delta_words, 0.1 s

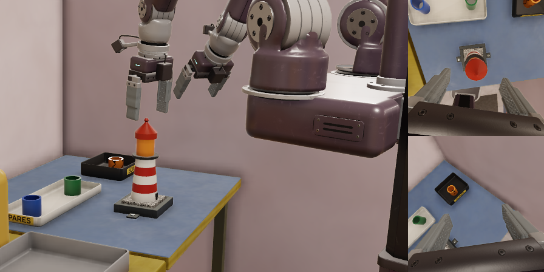R -11 210 1489, -35 76 55, 84 0 54, 94. L -115 233 1307, -6 99 10, 57 -4 82, 92. Base. Camera 467, 1 21 98, 100 -5 0

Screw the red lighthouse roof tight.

R right 0 tipaway 0 L right 5 up 19 near 9 tipaway 6 tipleft 4
